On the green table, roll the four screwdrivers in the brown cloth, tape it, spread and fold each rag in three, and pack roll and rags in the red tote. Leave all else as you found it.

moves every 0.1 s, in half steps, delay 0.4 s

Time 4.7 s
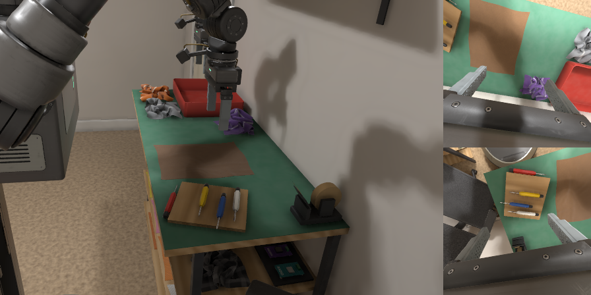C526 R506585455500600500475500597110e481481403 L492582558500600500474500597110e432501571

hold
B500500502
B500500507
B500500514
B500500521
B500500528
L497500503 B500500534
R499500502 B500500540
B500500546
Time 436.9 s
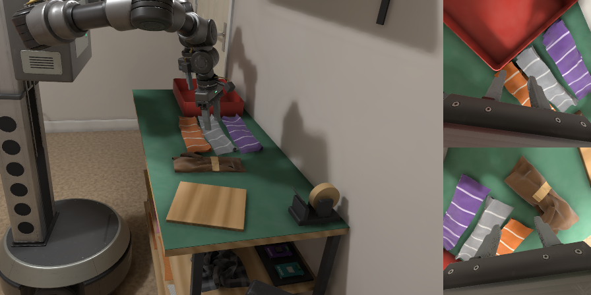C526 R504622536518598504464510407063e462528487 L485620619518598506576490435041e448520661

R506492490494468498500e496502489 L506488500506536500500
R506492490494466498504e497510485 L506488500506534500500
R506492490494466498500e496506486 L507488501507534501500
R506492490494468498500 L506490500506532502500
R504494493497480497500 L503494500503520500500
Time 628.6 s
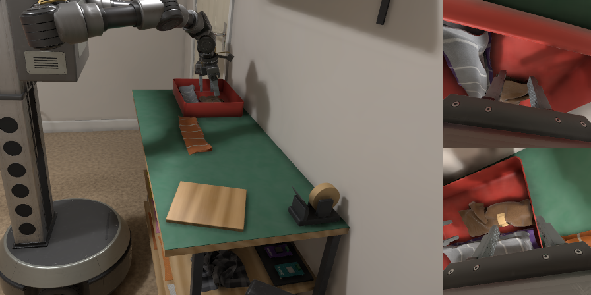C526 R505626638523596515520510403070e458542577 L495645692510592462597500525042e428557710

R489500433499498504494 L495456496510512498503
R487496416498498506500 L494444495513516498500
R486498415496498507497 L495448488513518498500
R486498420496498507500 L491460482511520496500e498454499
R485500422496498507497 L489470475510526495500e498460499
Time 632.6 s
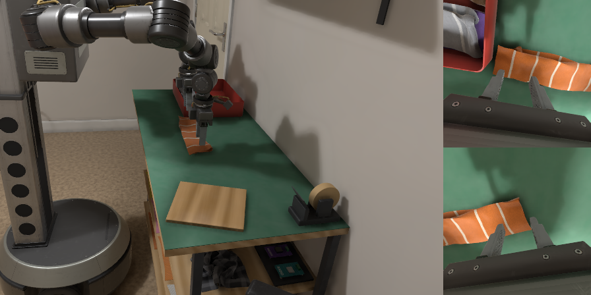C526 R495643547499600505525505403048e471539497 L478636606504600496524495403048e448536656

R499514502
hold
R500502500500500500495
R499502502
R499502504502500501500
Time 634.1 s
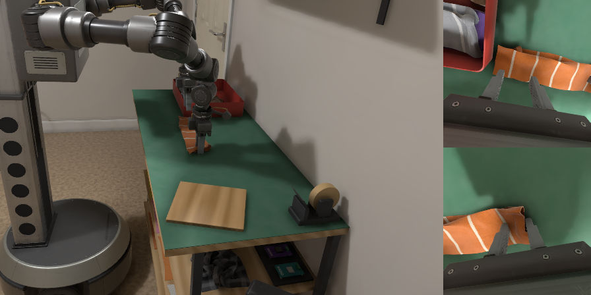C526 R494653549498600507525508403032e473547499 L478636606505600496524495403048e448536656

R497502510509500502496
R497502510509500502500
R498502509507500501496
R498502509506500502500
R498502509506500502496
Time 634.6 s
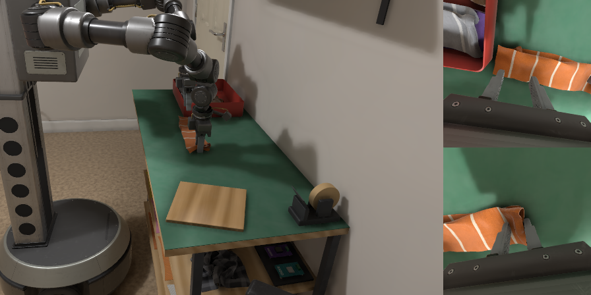C526 R494652550497599512525512404025e472548497 L478636606505600496524495403048e448536656

R498504509507500501500
R500502506504500501496
hold
R500502503502500501497
hold
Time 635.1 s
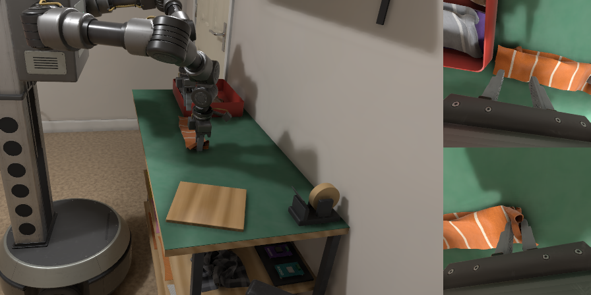C526 R493652551496599517525517405015e472549495 L478636606505600496524495403048e448536656

R500502500500500500497
hold
hold
hold
R500500497 L500506500
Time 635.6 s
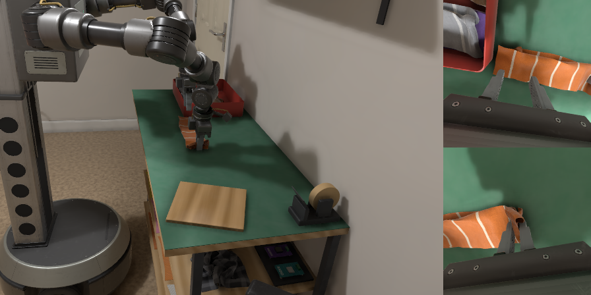C526 R493652552495598519524519405010e471549494 L478636607504600496524495403048e448536656

R501496496 L500512500
R501496493 L500514503
R502496491 L500514503
R503496490 L499514502
R503498487 L497514500
R503500487 L500514500
R503500487 L500514500
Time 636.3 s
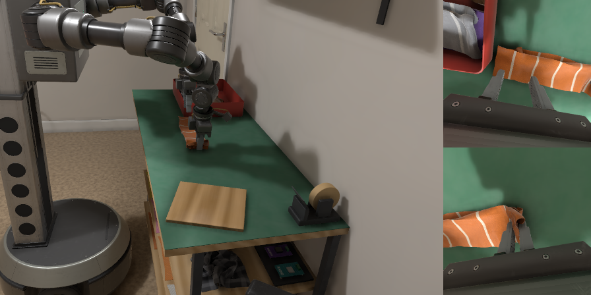C526 R493652552495598519524519405009e471549494 L478638607504600496524495403048e448538656

R503500487 L499514502
R503500487 L500514503
R503500487 L500514503e501504496
R503500487 L499514502
hold
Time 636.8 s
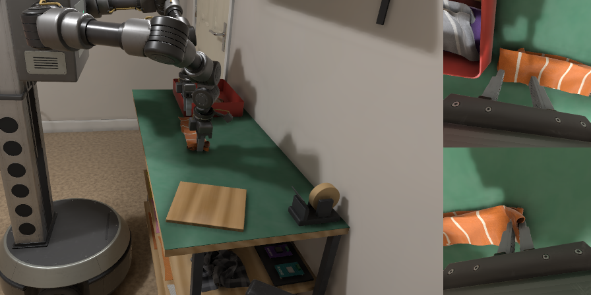C526 R494652549495598519524519405009e471549492 L478642607504600496524495403048e449541656

R500500497
hold
hold
hold
L500514503500500500505
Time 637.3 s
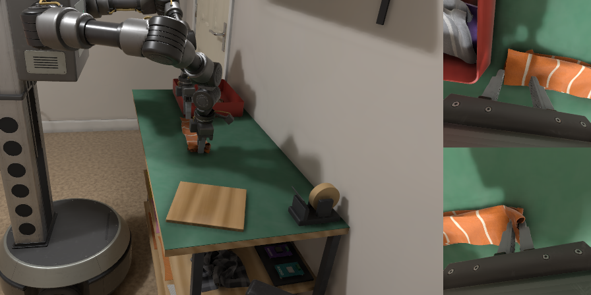C526 R495652545495598519524519405009e470549490 L478645607504600496524495403048e449542656

L500526506
L500530506
L502524504
L502518501
L500512500
L498510499
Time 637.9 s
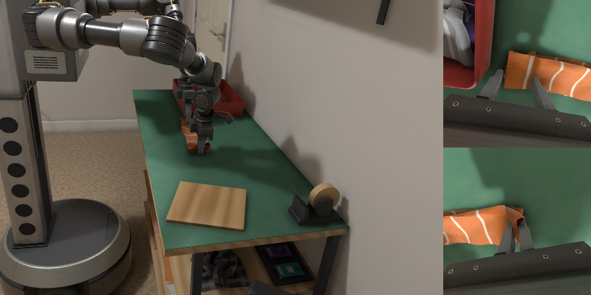C526 R495652545495598519524519405009e470549489 L478648608504600496524495403053e449544656

L500508500
hold
L500504500500500500496
hold
L500504497
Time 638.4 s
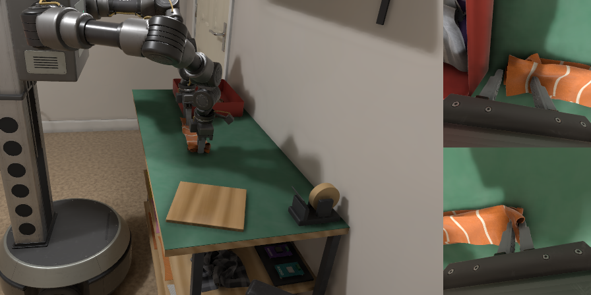C526 R495652545495598519524519405009e470549489 L478653608504600496524495403053e450548655

L501504493
L501504493498500499496
L501504493
L501504493497500500496
L502504491
L502504491496500499496
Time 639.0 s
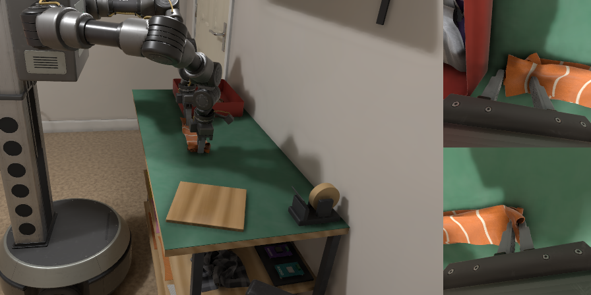C526 R495652545495598519524519405009e470549490 L478653608505600496524495403049e450548655

L502504491
L502504491496500499496
L502504488493500499500
L502502488491500498496
L502504488491500498500
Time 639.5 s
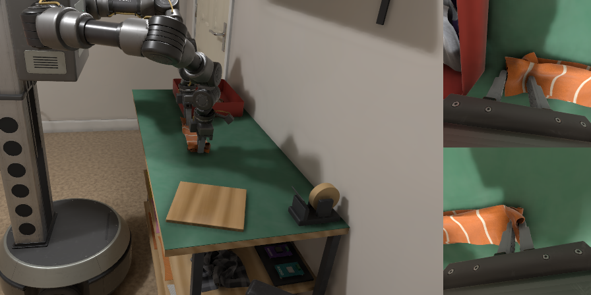C526 R495651546495598519524519405009e470549490 L479653607505600495524494403038e450549655

L503504490493500496496
L503504490493500496500
L503504487491500498496
L503504490491500498500
L502504491491500498496
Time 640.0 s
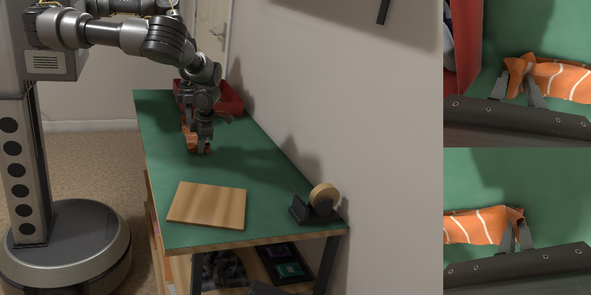C526 R495651546495598518524519405009e470549490 L479652606506599491524490404032e450549657

L502506488491500498500
L502506491493500499496
hold
L502506494497500497496
hold
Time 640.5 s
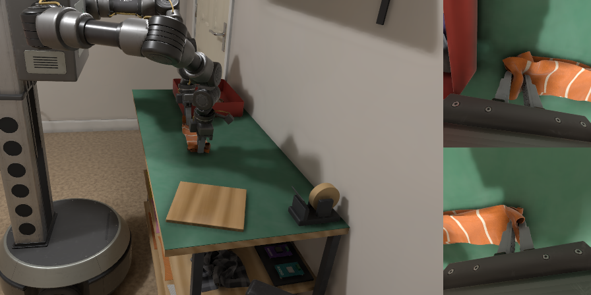C526 R495651545495598519524519405009e470549489 L479652604507599486524484404022e449550660

L503506497498500499496
hold
L501504498500500500497
hold
L503504497498500499497
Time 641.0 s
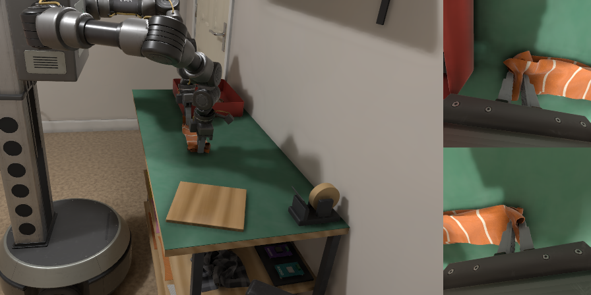C526 R495651545495598519524519405009e470549489 L479652603508598483524481405016e449550661

hold
hold
hold
L501504498499500502497
L501504498500500500506
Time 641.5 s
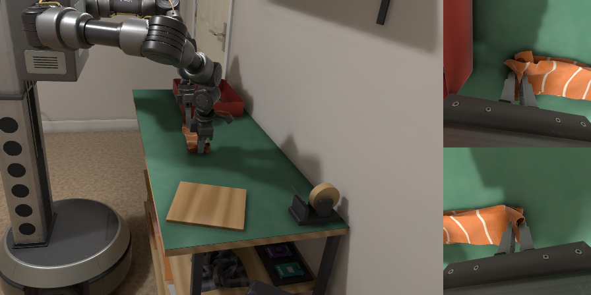C526 R495652545495598519524519405009e470549489 L479652603508598483523481405010e449551661

L500504500500500500506
hold
L500504500
hold
hold
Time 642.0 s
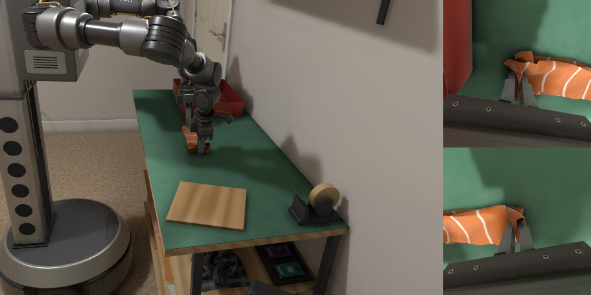C526 R495651545495598519524519405009e470549489 L480652603508598483523481405009e449551661

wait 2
R500494500 L500498500
R500490500498500499500 L500492500
R500486500 L500486500503500500500
R499482502497500500500 L500484500
R500478500497500497500 L500480500503500500500
R500476500 L502474501504500501500
R500472500497500497500 L502468501
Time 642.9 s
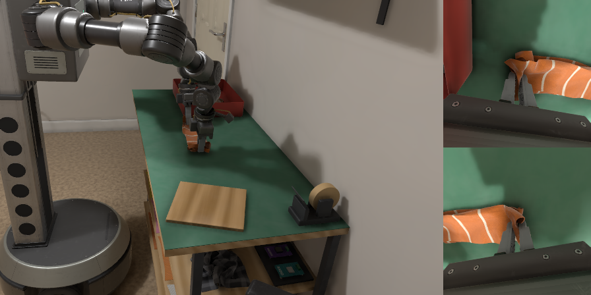C526 R495650545496598518525518405009e470548489 L480651603508598482523481405009e449550661

R500468500497500497500 L501464498504500501500
R500468503497500495500 L500462500
R502470501 L500466500503500503500e496466492
R500480500 L502478501
hold
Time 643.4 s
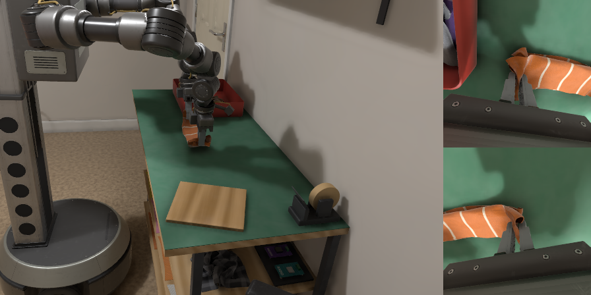C526 R495644545497599516525516404009e469544489 L480645603507599485524484404009e449546660

R500500500
L500500500
hold
hold
hold
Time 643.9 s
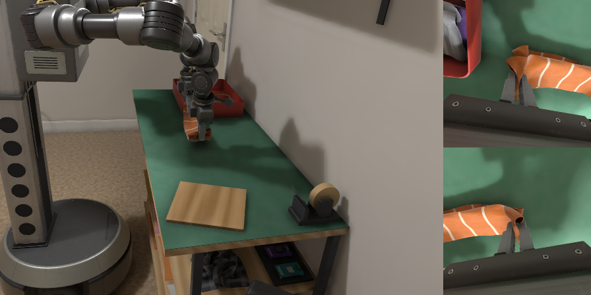C526 R495639545500599515525514404009e469540489 L480639603506599487524486404009e449539658

L499498502
hold
hold
L498500499
hold
R502490501500500497500 L502490501
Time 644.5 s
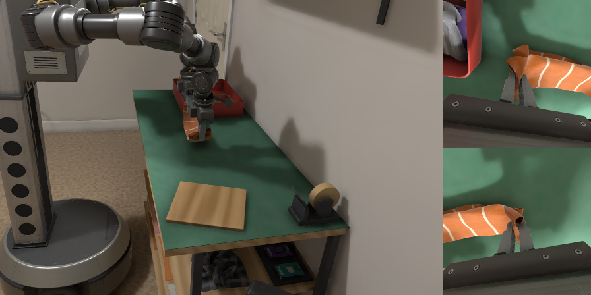C526 R495639546499599515525514404009e469540489 L480639603506599487524486404009e448539659

R502472504 L502472507501500498500
R502458507498500496500 L502458510
R501452508498500496500 L501454508502500501500
R501454508498500496500 L502456510502500501500
R502458513500500497500 L504456514
R503460518500500497500 L503458518502500501500
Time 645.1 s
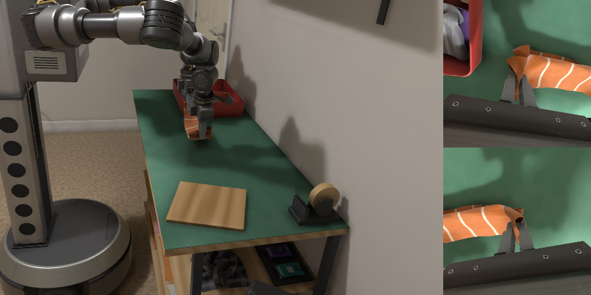C526 R495637546501599514525514404009e468538488 L480637603506599487524486404009e448537659

R501460524501500496500 L503462524
R500462528501500496500 L502464528
R501464530501500496500 L503464531
R499474523 L501472524
R501488511
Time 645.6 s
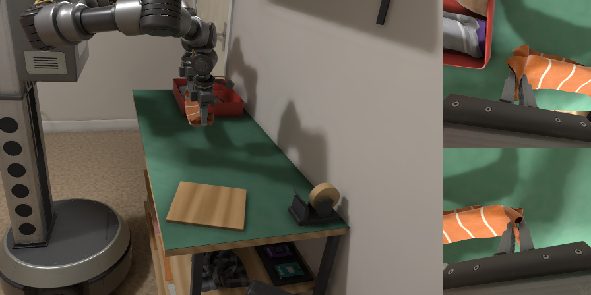C526 R496626548504599514526512404009e467531490 L481625606507599489524488404009e446529662

R500496503
hold
hold
R500500500
hold
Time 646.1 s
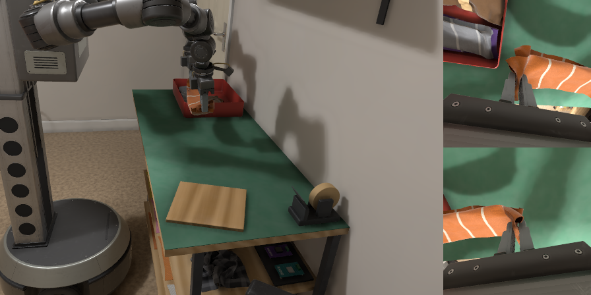C526 R496617555507599514526512404009e467527493 L481617613506599489524488404009e444524667

hold
hold
R498498530500500497500e505488525 L498496530
R495494559 L497494560
R494492576498500496500 L495494577500500500500
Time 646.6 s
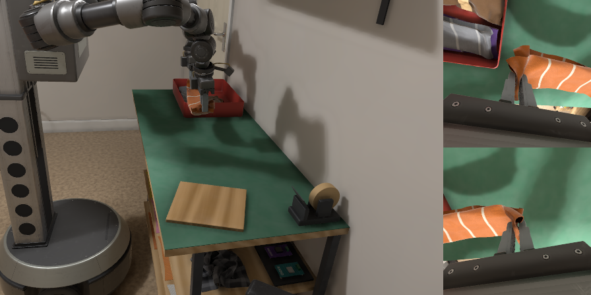C526 R496617555507599514526512404009e467527493 L481617613506599489524488404009e444524667

R495494577 L495496577
R496496573501500496500 L496494573503500500500e479486550
R496496567501500496500 L496494570e477484546
R493494570501500496500 L495494571
R492494574 L494496576502500501500
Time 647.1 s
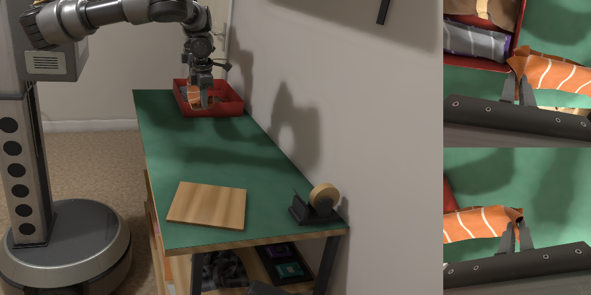C526 R495616567509599514526511404009e469525501 L481616625506599489524488404009e441523675

R491496579500500497500 L492496577
R493498580501500496500 L491498579
R492500577501500496500 L489498578
R489500578 L489498578501500498500
R488498579501500496500e489498575 L490500580
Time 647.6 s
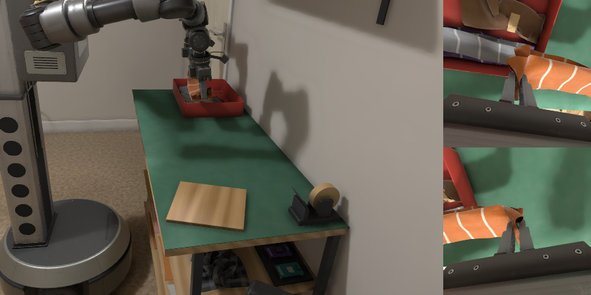C526 R494615586512598514526510404009e471525519 L480615644506599491524490403009e435520689

R490498580e485498576 L491500582
R490500580 L490500580e465510551
R490500580503500497500 L488500579501498498500e463518553
R489502578 L491504576e464514546
R489508572501500496500 L491508573
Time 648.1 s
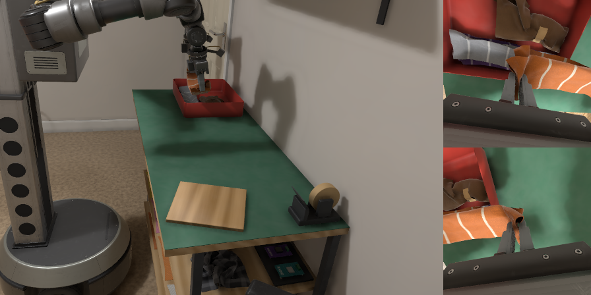C526 R491615607515598514527510404009e470525539 L477615665507599491524490403009e427520703

R491516560 L491514560
R491524550 L490524549e480534533
R492528540 L491530542e484536528
R492534538 L492534538500500500500e486528522
R492538528 L494538526e494524513
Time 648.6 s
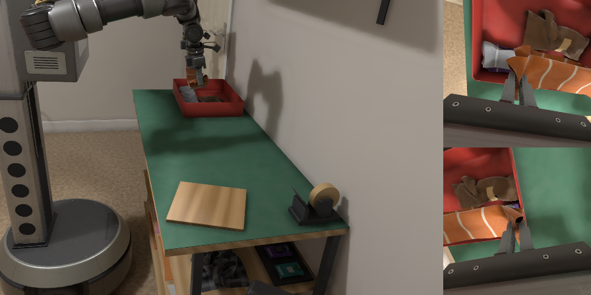C526 R488616628518597515527510404009e465528558 L474616685507599491524490404009e417524715

R494538516 L494540516e498522509
R496540507 L496542507
R499542502 L497540500
R497542497 L496540499
R497536497 L496536499
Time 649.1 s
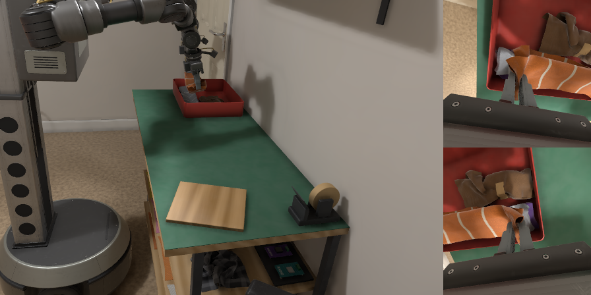C526 R486625637518597515527510404009e461535570 L472625695507599491524490404009e414531721

R494530498500500503500 L494530498
R494528498 L494526498
R494526498 L494526498
R494526498 L493526499
R493524499499500502500 L493522499
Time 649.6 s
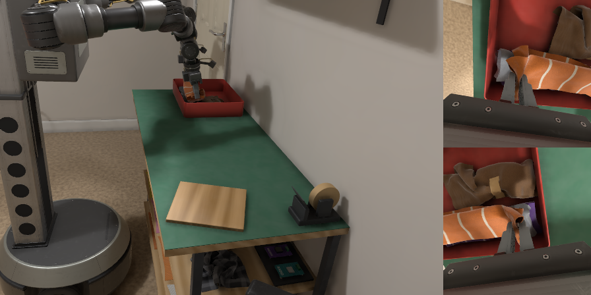C526 R485635638518597515527510404009e461542572 L471635696507599491524490403009e415537722

R494520498 L494520498
R496518499 L497518497
R498518499 L498518499
R498516499 L498516499
R498514499 L497514500
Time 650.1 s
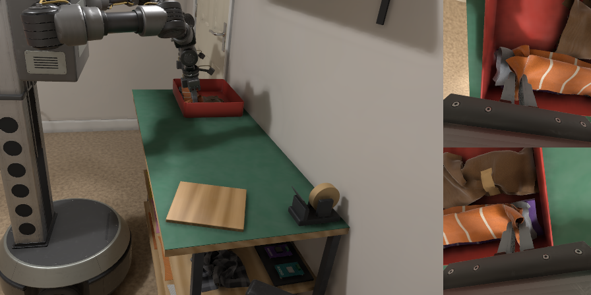C526 R484642637516598515527510404009e462548572 L469641695507599491524490404009e415542723

hold
hold
R500500500
hold
hold
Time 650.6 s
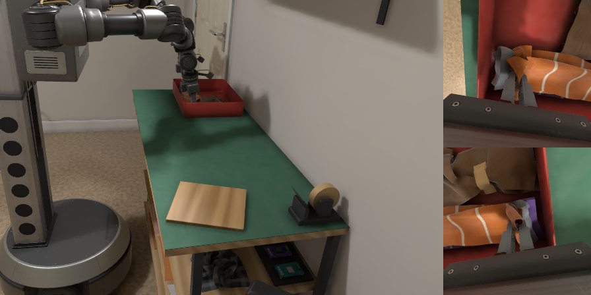C526 R483646637516598515527510404009e461551573 L469646695507599491524490403009e415545723

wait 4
R501500496500500500507 L500502503500500500510
R502500494500500500514 L498502506500500500514
R502500491 L496502507
R501500493500500500507 L498500506500500500503
R502500494 L499500504
R501500496 L499500504
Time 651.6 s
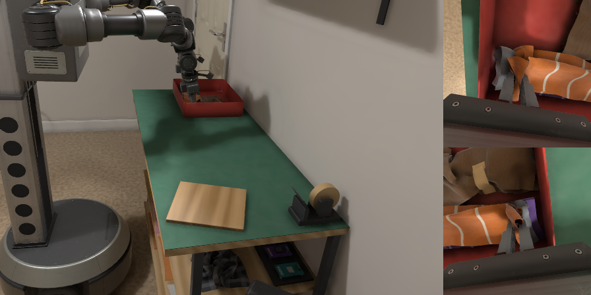C526 R483647637516598515527510404012e461551573 L469646695508599491524490404020e415545723

hold
hold
R501494498 L500494500
R501488496 L499486502
R501482496 L499480504
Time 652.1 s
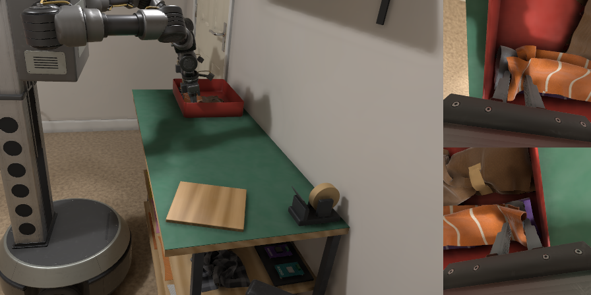C526 R484647635516598515527510404026e462551571 L468647697507599491524490404026e415545723

R500476494 L499478504
R500472494 L499474504
R502470494 L499470504
R502468494 L499466504
R501464496 L498464506
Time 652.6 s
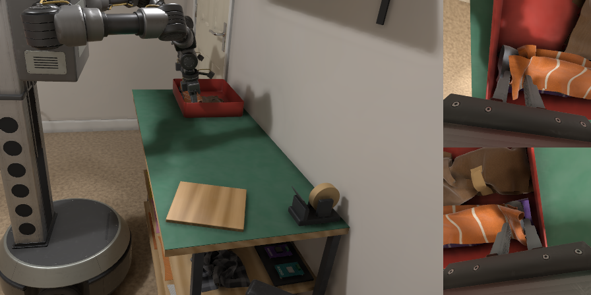C526 R484644635516598515527510404026e463549570 L468644698508599491524490404026e414544724

R501464493 L498464506
R502462491 L498462506
R500460494e499464489 L499458504
R501454498 L500454500
R499452502 L500454497
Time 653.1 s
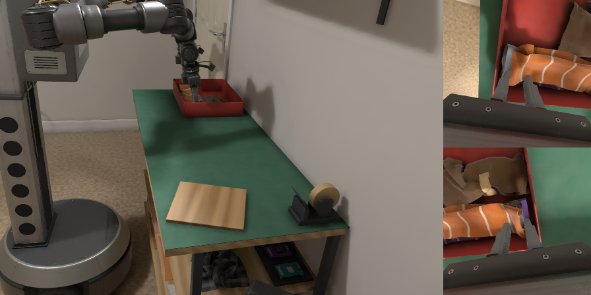C526 R484635633516598515527510404026e464543568 L468635699508599491524490404026e411539725

R497456503 L500458497
R499474502 L500472497
hold
hold
R502500501
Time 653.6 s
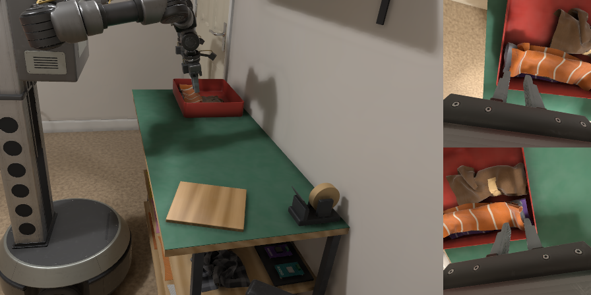C526 R485625632516598515527510404026e463535566 L468625700508599491524490404026e409533726

hold
R499502502500500500496 L501502498500500500496
R499518507 L502516494
R498534514 L505532488503500500500
R499544520500500497500 L504540485504500501500
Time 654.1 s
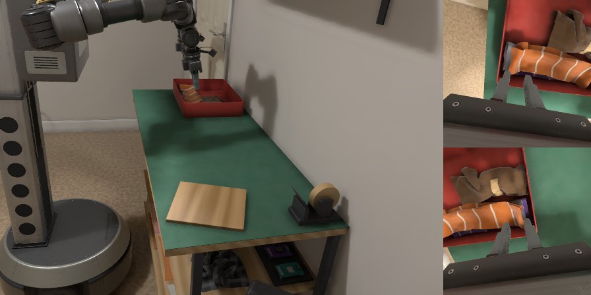C526 R485622633516598515527510404026e463533566 L468622699507599491524490404026e408531726

R500544521500500497496 L506542484504500501500
R499544520500500497500 L504540485504500501496
R497542519500500497496 L504538485
R498538514498500499500 L503536487503500500496
R501534508498500499496 L502534491503500500500
